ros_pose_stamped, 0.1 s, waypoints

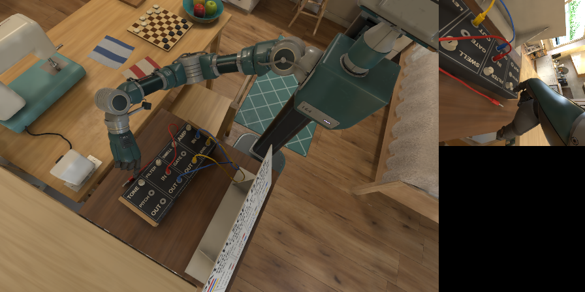R 564 -424 92, 39 -14 -91, 33 94 -1, 64, tips 15 -7 124, 15 100 125, 7 44 74, -10 40 66, -21 39 60. Base. Camera 616 -125 796, -38 -10 -92, -55 83 13
pose: {position: {x: 0.5644, y: -0.4235, z: 0.0922}, orientation: {x: 0.162, y: 0.964, z: -0.039, w: 0.207}}
gripper: {position: 0.0637}
thumb: {thumb_x: 0.0149, thumb_y: -0.0066, thumb_z: 0.1242}
index: {index_x: 0.0152, index_y: 0.1003, index_z: 0.1251}
middle: {middle_x: 0.0066, middle_y: 0.0439, middle_z: 0.0738}
ring: {ring_x: -0.0096, ring_y: 0.0404, ring_z: 0.0659}
little: {little_x: -0.0210, little_y: 0.0390, little_z: 0.0597}
base: {forward: 0.0000, left: 0.0000, turn_left: 0.000}

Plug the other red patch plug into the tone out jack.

pose: {position: {x: 0.5708, y: -0.4338, z: 0.0793}, orientation: {x: 0.116, y: 0.956, z: -0.062, w: 0.262}}
gripper: {position: 0.0634}
thumb: {thumb_x: 0.0149, thumb_y: -0.0063, thumb_z: 0.1241}
index: {index_x: 0.0151, index_y: 0.1005, index_z: 0.1250}
middle: {middle_x: 0.0063, middle_y: 0.0438, middle_z: 0.0729}
ring: {ring_x: -0.0096, ring_y: 0.0405, ring_z: 0.0657}
little: {little_x: -0.0208, little_y: 0.0389, little_z: 0.0598}
base: {forward: -0.0001, left: -0.0001, turn_left: 0.000}
